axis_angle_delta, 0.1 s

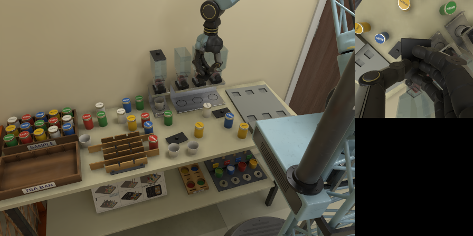R 646 252 295, 1 1 -100, 62 78 1, 12, tips 0 -16 175, 30 6 176, 0 20 179, -30 6 176. Base. Camera -402 600 962, 73 -15 -66, -19 -98 1

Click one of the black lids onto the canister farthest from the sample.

position: 1.4 -4.2 4.4; rotation: 0.01 0.05 1.00 10.0; gripper: 0.0; thumb: 0.0 0.7 -0.3; index: 0.0 0.0 0.0; middle: 0.0 -1.0 -0.3; ring: 0.0 0.0 0.0
base: 0.0 0.0 0.0
